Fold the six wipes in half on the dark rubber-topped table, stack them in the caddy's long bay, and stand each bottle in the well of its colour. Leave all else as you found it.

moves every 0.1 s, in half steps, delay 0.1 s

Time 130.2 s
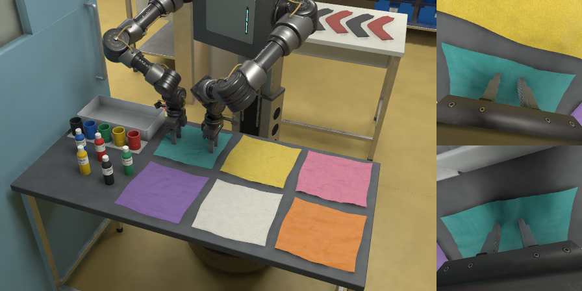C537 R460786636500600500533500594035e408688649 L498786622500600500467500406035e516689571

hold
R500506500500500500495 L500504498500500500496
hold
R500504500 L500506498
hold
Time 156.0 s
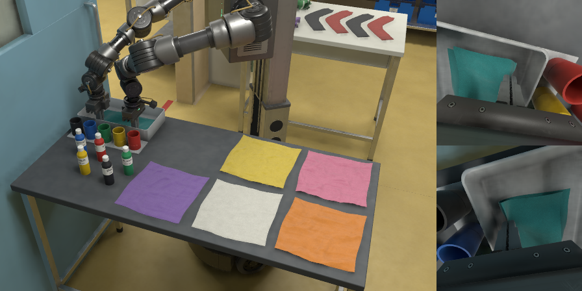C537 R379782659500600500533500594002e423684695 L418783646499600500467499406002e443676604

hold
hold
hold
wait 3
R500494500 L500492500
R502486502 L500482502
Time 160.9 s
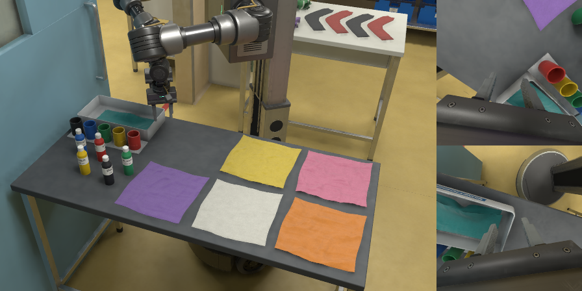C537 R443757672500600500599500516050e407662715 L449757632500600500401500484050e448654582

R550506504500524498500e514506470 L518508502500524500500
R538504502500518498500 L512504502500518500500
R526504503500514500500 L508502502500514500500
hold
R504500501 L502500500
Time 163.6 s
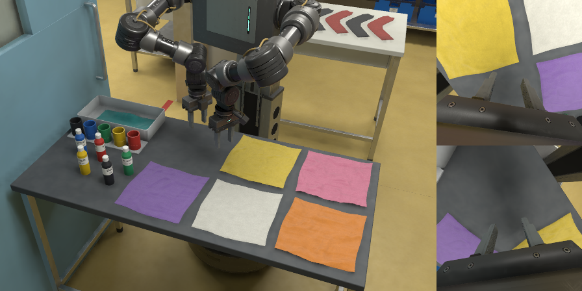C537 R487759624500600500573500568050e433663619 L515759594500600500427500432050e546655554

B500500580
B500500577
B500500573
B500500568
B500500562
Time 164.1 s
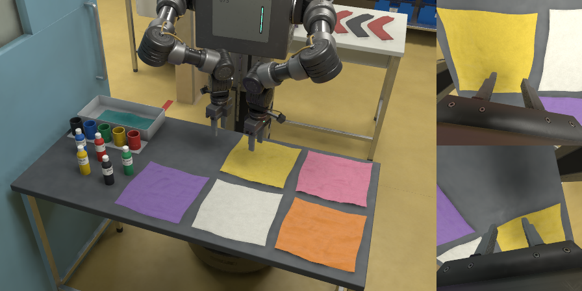C537 R507759614500600500551500586050e457663594 L542759594500600500449500414050e583655564

L498498500 B500500558
B500500552
B500500544
B500500537
R498500500 B500500529
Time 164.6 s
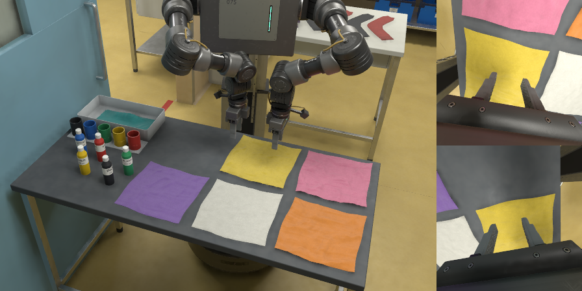C537 R522759611500600500535500594050e476663582 L560759597500600500465500406050e605655575

B500500522
L496500499 B500500513
R498500502 B500500505
hold
hold
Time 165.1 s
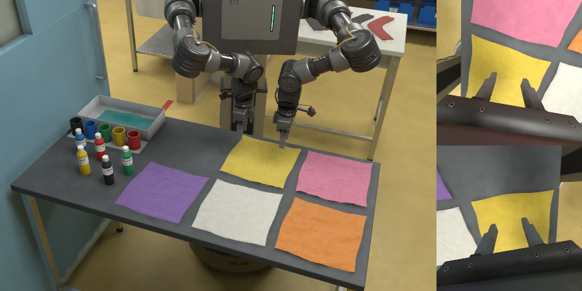C537 R525759611500600500531500595050e480663580 L564759599500600500470500405050e610655579

hold
hold
R502508500 L502508500
R502518500500502500500 L500518500500502500500
R502530502 L500530498
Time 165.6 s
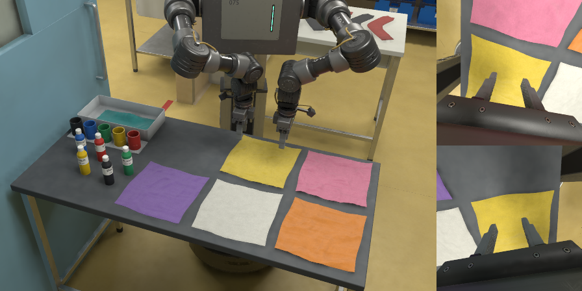C537 R525760611500600500531500595050e480664580 L564759599500600500469500405050e610656579

R504538503500504500500 L502538498500504500500
R504542503500504500500 L503544496500504500500
R505544503500504500500 L502544498500504500500
R505542503500504500500 L502542498500504500500
R505542503500504500500 L502542498500504500500
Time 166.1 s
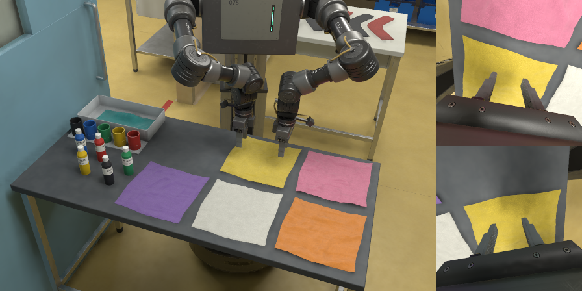C537 R526769612500600500534500594050e481672581 L564769598500600500467501406050e610664579

R504542503500504500500 L502544498500504500500
R504544503500504500500 L502544498498504502500
R503542505 L502542498498504502500e514548513
R504540503500504500500 L503540496500504500500e516548513
R504534503 L502534498e506534509
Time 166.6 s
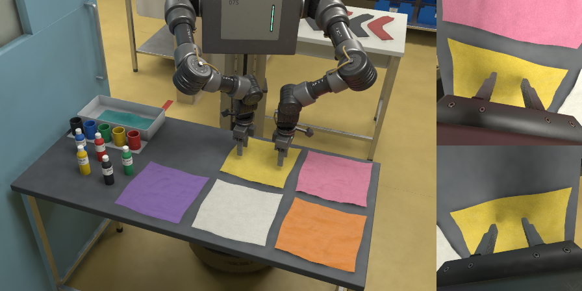C537 R527780613500600500537500593050e481681584 L564780597500600500463500407050e612674581

R504526503 L502526498500502500500
L500514500
R498504500
hold
hold
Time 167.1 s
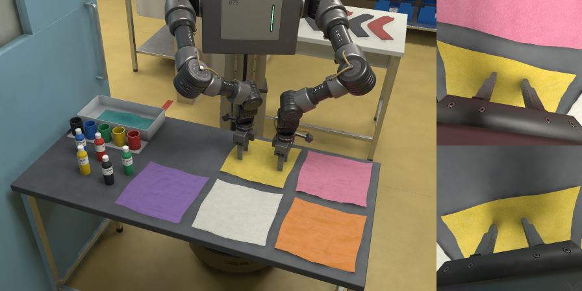C537 R527784613500600500538500593050e482685585 L565785597500600500462500408050e613679583

R500500500
R500502500 L500500500
R500504500 L500502500
R500506502 L500506500
R500506502 L500506500
R500506500 L500506500
R500506500 L500506500
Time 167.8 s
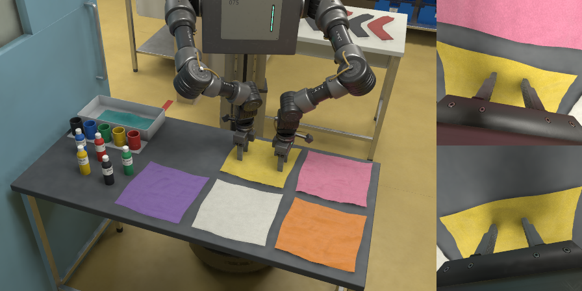C537 R527785613500600500538500593050e482686586 L565785597500600500462500408050e613679583

R500506500 L500506502
L500508502
hold
L500506500
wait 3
R500504500
R500504500500502500494 L500504502500500500494
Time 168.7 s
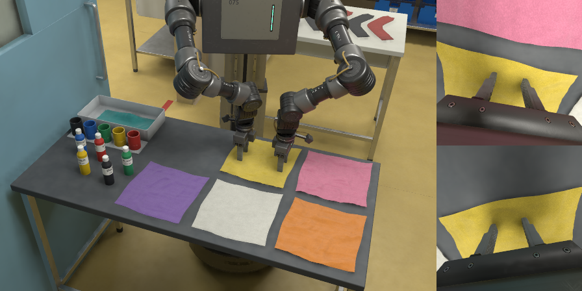C537 R527786613500600500538500593050e482686586 L565786597500600500462500408050e613680583

hold
R500504500500500500500 L500506500
L500506500
R500506498500500500495 L500506500500500500495
hold
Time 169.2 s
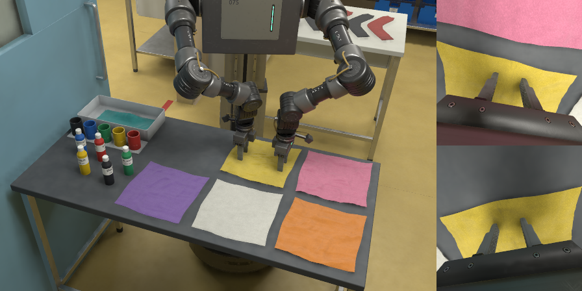C537 R527786613500600500538500592040e482686586 L565786597500600500462500408040e612680583

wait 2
R500504498500500500495 L500504500500500500495
hold
L500506500
R500506500
R500506500500500500495 L500506500500500500494
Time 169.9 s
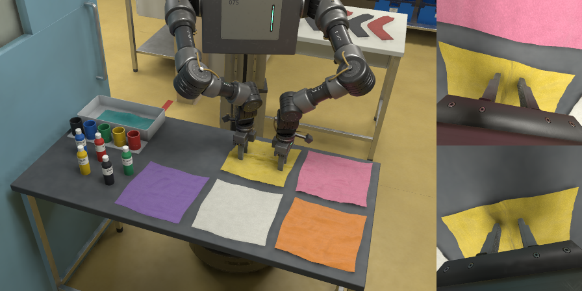C537 R527786613500600500538500592035e482686586 L565786597500600500462500408036e612680583

hold
R498504498
hold
R498506498500500500495 L500506500500500500495
hold
hold
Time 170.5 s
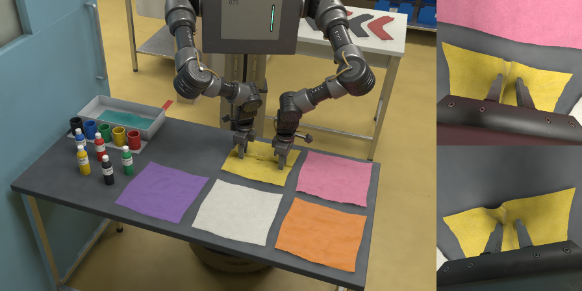C537 R527786613500600500538500592027e481686586 L565786597500600500462500408026e612680583

hold
R500504500500500500494 L500506500500500500495
hold
R500506500
hold
R498506500500500500495 L500504500500500500495
hold
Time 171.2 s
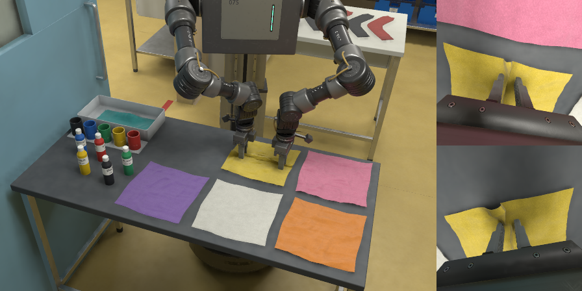C537 R527786613500600500538500592017e482686586 L565786597500600500462500408018e612680583

R498504500 L500506498
hold
R498506500500500500495 L500506498500500500494
hold
hold
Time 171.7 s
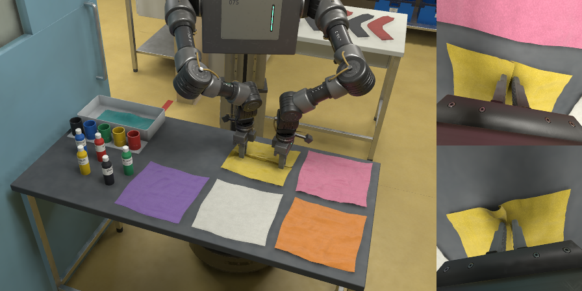C537 R527786613500600500538500592013e481687586 L565786597500600500461500408012e612680583

hold
R500506498500500500496 L500506500500500500497
L500506500500500500497
hold
L500506498
R498504498500500500497 L500506498500500500497
R498504498500500500497
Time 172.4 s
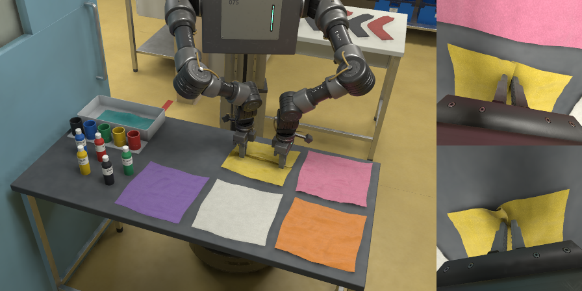C537 R528786613500600500538500592005e481687586 L565786598500600500461500408005e612680583

R498506500
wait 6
L501504496
hold
L499506496
R498504500
hold
R498506500
hold
hold
hold
hold
hold
L499504496
hold
L499506496
hold
hold
hold
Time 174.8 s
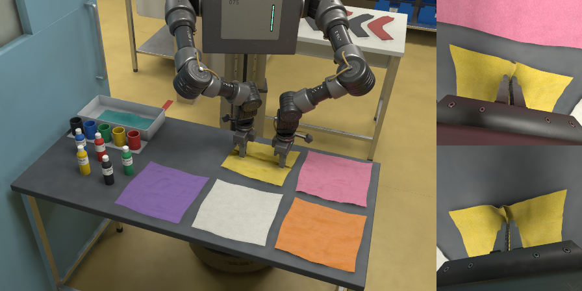C537 R528786613500600500538500592004e481687586 L565786598500600500461500408005e612680583

hold
hold
hold
L499504496
hold
L499506496
hold
hold
hold
hold
hold
hold
L501504496
hold
L499506496
hold
hold
hold
hold
hold
hold
hold
hold
L499504496
hold
L501506496
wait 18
R500500498 L500500498500500500500
hold
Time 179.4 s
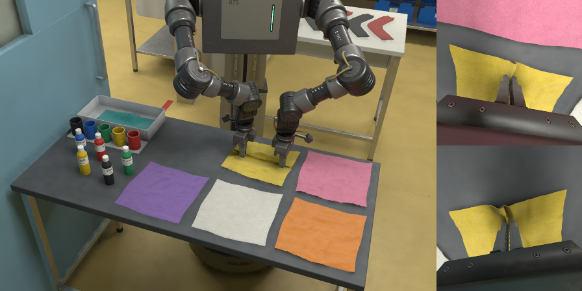C537 R528786613500600500538500592004e481687586 L565786598500600500461500408004e612680583

L500502498500500500495
R500502500500500500495
hold
R500500500 L500500500
hold
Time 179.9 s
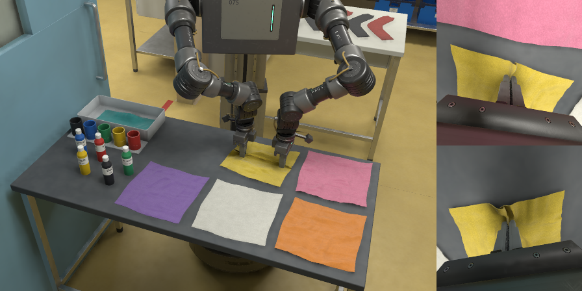C537 R528786613500600500538500592002e481686586 L565786597500600500461500408002e613680583

hold
hold
R500500500500500500510 L500500500500500500510
R500500500500500500507 L500500500500500500508
hold
hold
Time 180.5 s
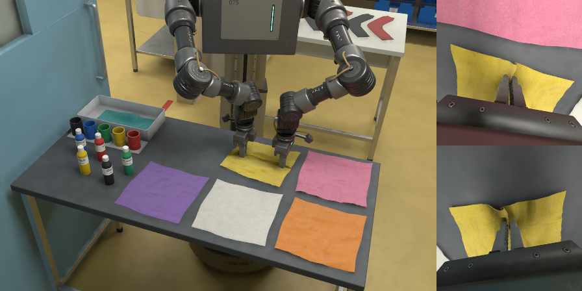C537 R528785613500600500538500592012e481686586 L565786597500600500461500408012e613680583

L500500500500500500497
hold
L500500500500500500505
hold
hold
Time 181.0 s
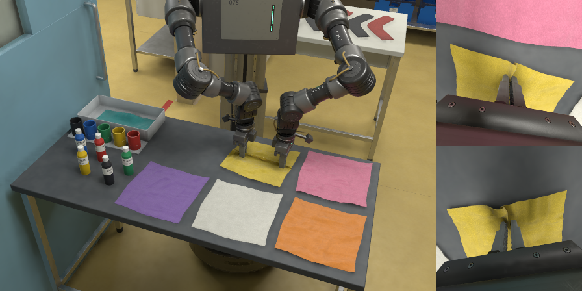C537 R528785613500600500538500592008e481686586 L565786597500600500461500408009e613680583

hold
R500502500500500500495 L500500500500500500491
hold
hold
hold
hold
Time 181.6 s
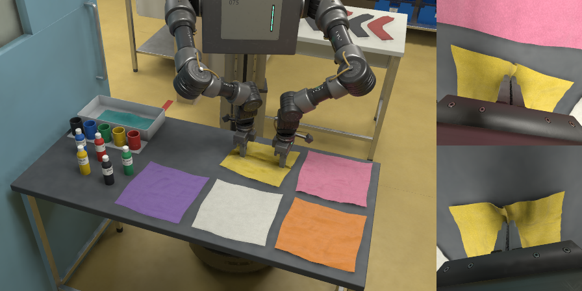C537 R528785613500600500538500592002e481686586 L565786597500600500461500408002e613680583

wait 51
L498500498500498500510
L499500496498498500520
L497496493
L497492493500500500525
L496492491
L496496491
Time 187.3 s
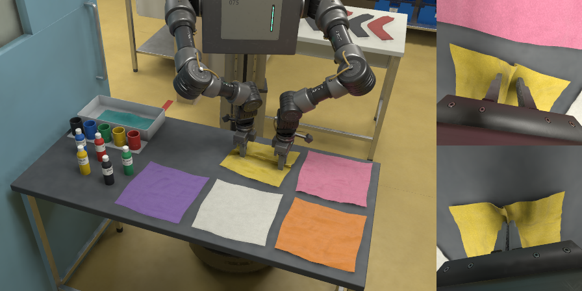C537 R528785613500600500538500592002e481686586 L564785596500600500462500407030e612679583

L497498493
hold
hold
hold
L499504496
L497506493
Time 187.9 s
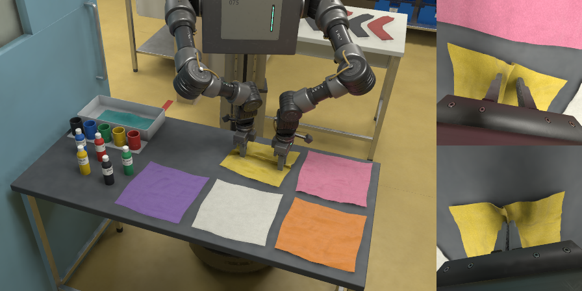C537 R528785613500600500538500592002e481686586 L564784595500600500462500407030e612679582

hold
hold
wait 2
L500502500
L500504500
L500506500
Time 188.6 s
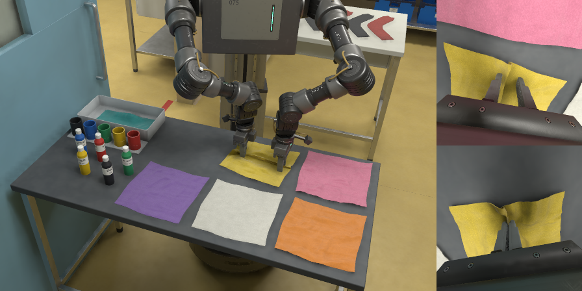C537 R528785613500600500538500592002e481686586 L564785594500600500462500407030e612679583

L500506500
L500506500
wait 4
L500504502500500500493
hold
L501504504500500500490
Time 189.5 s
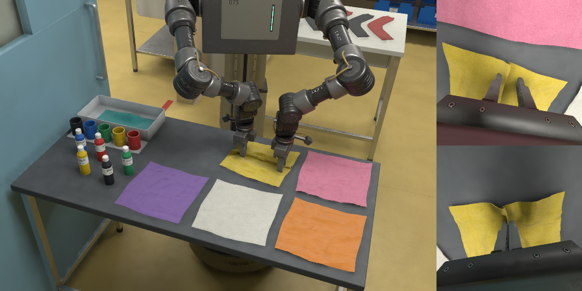C537 R528785613500600500538500592002e481686586 L564786594500600500462500407030e612680583

L503504505
L503506507500500500493
L503504507
L501504504
R498500500 L501506504
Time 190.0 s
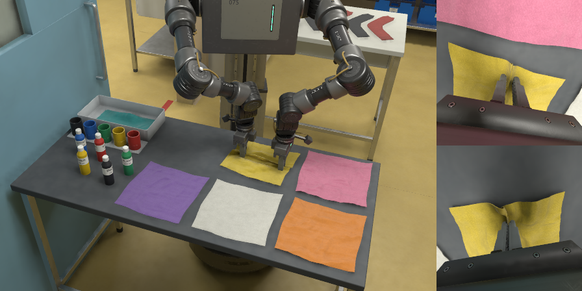C537 R528785613500600500538500592002e481686586 L564786595500600499462499408013e612680583

hold
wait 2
L501506504502500500495
L503506507
L502506509502500500493
L503504507500500500500
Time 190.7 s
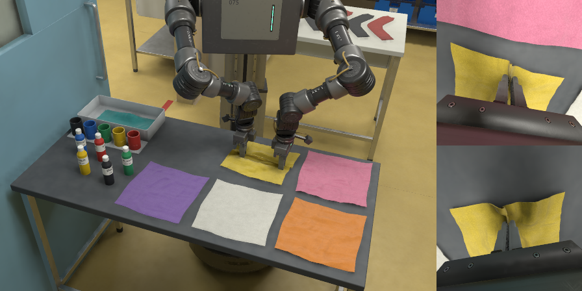C537 R528785613500600500538500592002e481686586 L564786596500600500462500408004e612680583

hold
L503506505500500500495
hold
hold
hold
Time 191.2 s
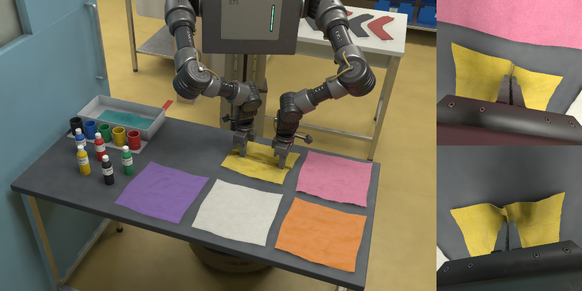C537 R528785613501600500538500592002e481686586 L564786596499600499462499408003e613680583

hold
R500496500 L501502504
R500492500 L501496504
R500486500 L501488504
R500480500 L502480502
R500474500 L500474500
R500468500 L500470500
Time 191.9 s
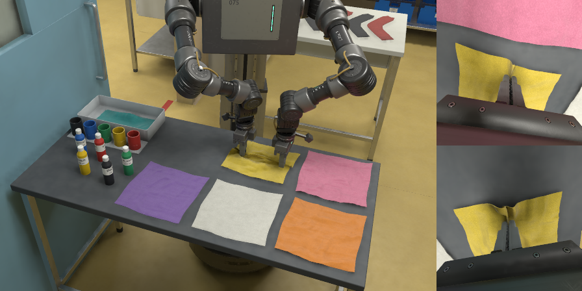C537 R527783613500600500538500592002e481685585 L565784596500600499462499408003e613679583

R500466500 L500468500
R500466502 L502466502
R502468502 L502466502
R500468502 L502466502502500498500
R502468502 L502468502
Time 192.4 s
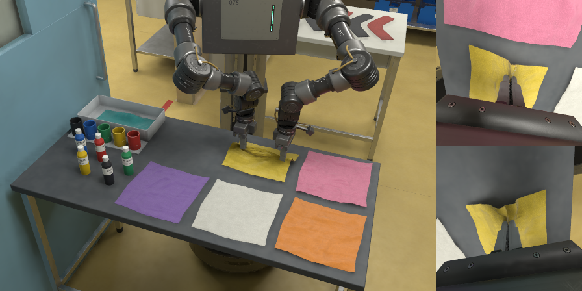C537 R528775613501600500538500592002e481679583 L565776597500600499462499408003e614673581

R502468502 L502468502
R501470504 L501470504
R501472504 L501470504
R501468504 L501468504e499472496
R501466504e511466494 L503466507e500468498
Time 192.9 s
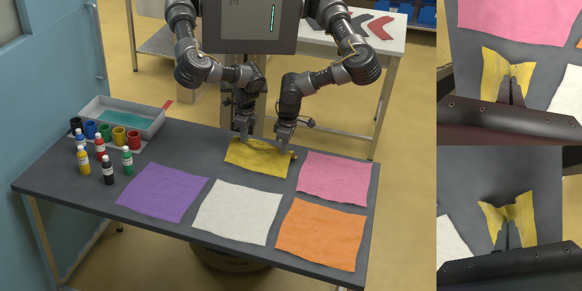C537 R528767613501600500538500592002e482674582 L565768597500600500462500408003e614667580

R501464504e517450495 L503464505e499466496
R500464502e517444495 L502464502
R496468497e507452495 L498470498
R496478491 L496478491
R492494480 L492494480
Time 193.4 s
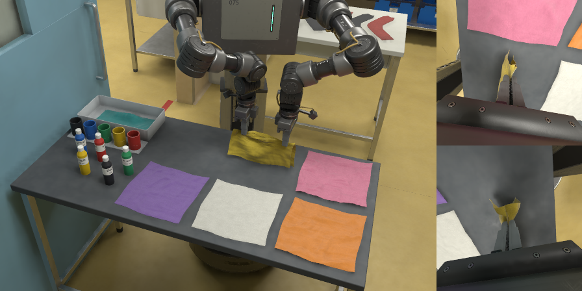C537 R528759614500600500538500592002e485663581 L565759598500600500462500408003e614660579

R489508473 L489506473
R485516471 L487516471
R487518473 L489518473
R489518475 L491518476
R491518476 L490518478
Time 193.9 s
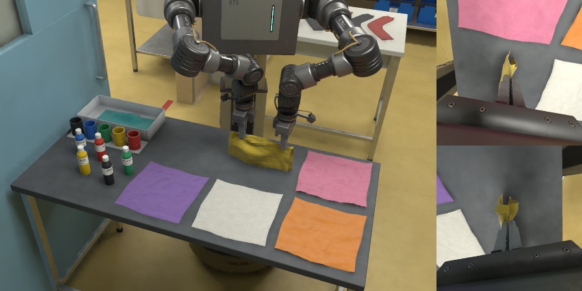C537 R525760608500600500538500592002e480663580 L563761592500600501462501408003e613660579

R489518475e478516500 L490518478
R489520475e479524502 L491520476
R489522475e479522502 L491520476
R490522478 L491522476
R490522478 L490522478
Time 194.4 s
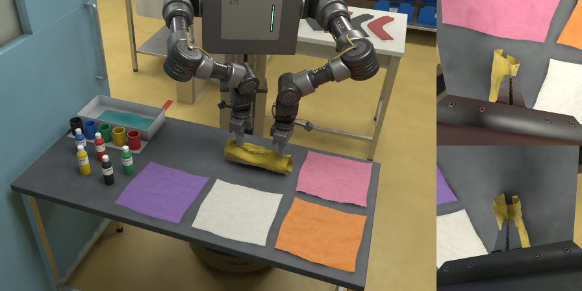C537 R523765602500600500538500592002e474667580 L560766586500600501462501408003e611663579

R490522478 L492522480
R490522478500500502500 L492522480
R490522478 L492522478
R490522478 L492522478
R490522478 L492522480500500500500
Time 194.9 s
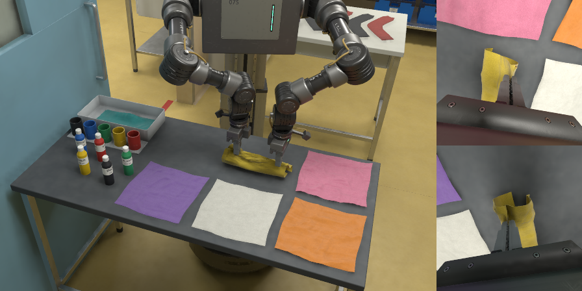C537 R521770596500600500538500592002e471670580 L558771581500600501462501408003e608667579

R490524480 L492524480
R490524480 L492524480
R492524480 L492524480
R491524482 L494524480
R491526482 L493524482
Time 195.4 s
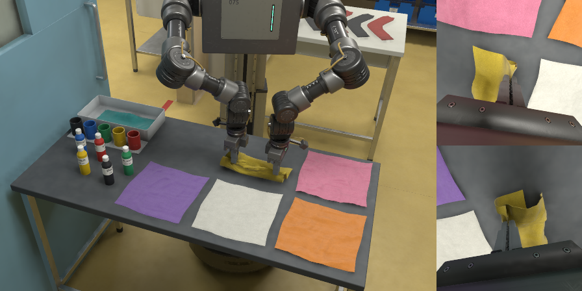C537 R518777590500600500538500592002e468675581 L556778575500600501462501408003e604672580

R491526482 L493524482
R493522484 L493524486
R494520489 L494520489
R496516491 L496514491
R497510493 L497510493
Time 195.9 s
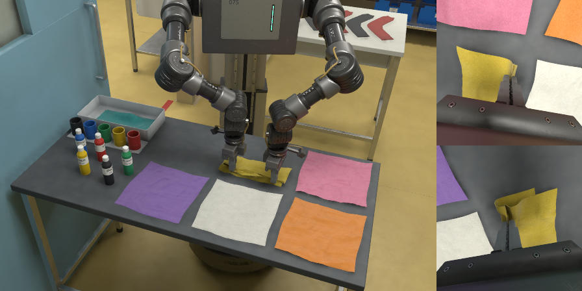C537 R517783587500600500538500592002e467678582 L554783572500600501462501408003e601676581

hold
R498502500 L500502498500500500500
hold
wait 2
R500500500
R500494502500498500500 L502494502
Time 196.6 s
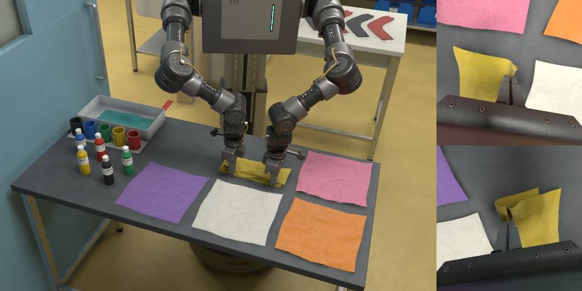C537 R516784586500600500538500592002e467678582 L554784571500600501462501408003e601677581

R502488502500496500500e505486495 L505486507500496500500e505486497
R505478505500494500500 L507476514500494500500
R506468509500492500500 L510468520500492500500
R506460511500490500500 L514460523500490500500
R506456509500488500500 L513456525500488498500
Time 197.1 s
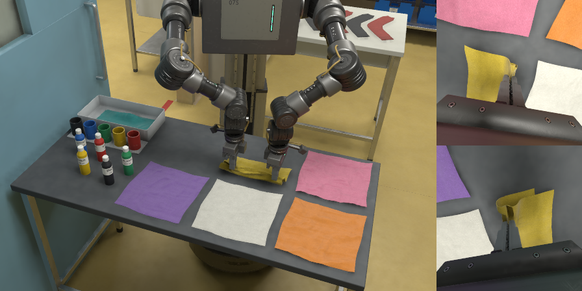C537 R517779587500600500534500594002e468675581 L556779574500600501466501406003e603673580

R503454505500488500500 L508452520500488498500
R500452500500488500500 L507452518500488500500
R496452497500488500500 L501452515500488500500
R493452496500486502500e497452493 L498452512500486500500
R489452492500486502500 L495452507500486498500
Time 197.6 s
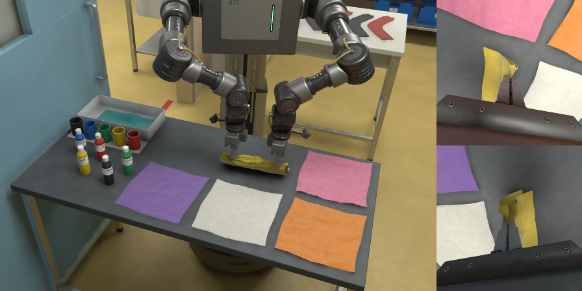C537 R517766588500600499523501597002e467664579 L557766579500600500477500403003e609665579

R490452488502488500500 L493450505500488500500e499460496
R487450485502488500500 L491450502500488500500
R485450485500488500500 L490450500500488500500
R485450483500488500500 L488450500500488500500
R485452483500488500500 L488450500500488498500
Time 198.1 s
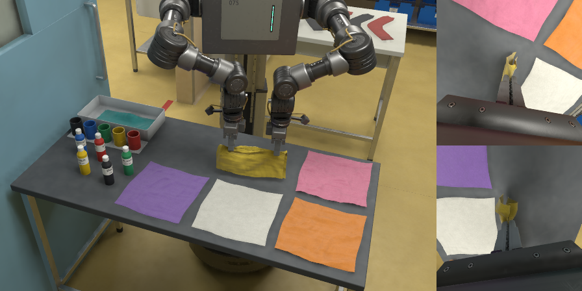C537 R515755584500600500513500599002e463655578 L555755579500600500486500401003e608658578

R485452483500488500500 L488450500500486498500
R485452483500488500500 L488452500500486500500
R487452485500488500500 L487452502500488500500
R489452486500488502500 L489452502500488500500
R491456486500488502500 L492456500500490500500e491454502
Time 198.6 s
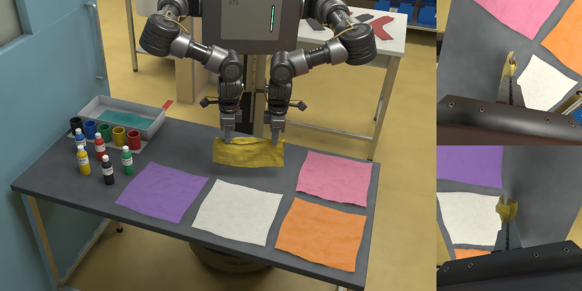C537 R511743580501600500503500600002e458645579 L552743579500600500497500400003e607650578

R490462488500490500500 L493462503500490500500e487444504
R492470490500492500500 L493470503500492500500e487456504
R493480495502494500500 L494478501502494500500e493474503
R496490497 L498488500e500490502
R500496498
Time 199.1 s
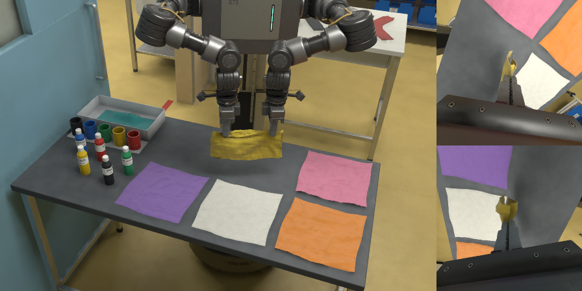C537 R509735578500600500496500600002e455638580 L550735579500600500504500400003e605640579

hold
hold
hold
hold
hold
